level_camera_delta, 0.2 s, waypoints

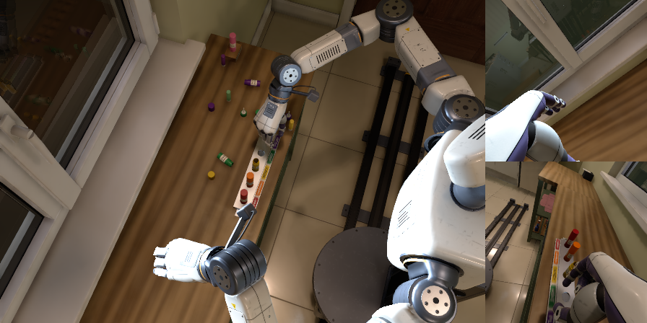R 108 1284 640, 18 98 -12, -60 1 -80, 16, tips 16 25 123, 16 69 125, 6 43 73, -10 40 65, -21 39 59. L -96 972 204, 0 100 0, 94 0 -33, 96, tips 15 12 123, 21 -106 124, 4 -106 125, -13 -107 122, -28 -104 102. Base. Camera 2144, 1 92 40, 100 -1 0

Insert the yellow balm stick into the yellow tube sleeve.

R523500536507512509497t500503500i500497499m500500499r500500499l500500499 L499501500 B500500500
